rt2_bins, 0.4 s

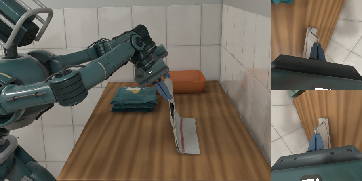R 594 -103 202, 54 0 -84, -84 -1 -54, 2. L 592 210 200, 53 1 -85, 85 0 53, 2. Base. Camera 588 -1308 564, -8 96 -27, 100 7 -3

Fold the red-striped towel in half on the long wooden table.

0 98 128 99 130 127 128 255 99 128 100 127 126 128 255 128 128 128
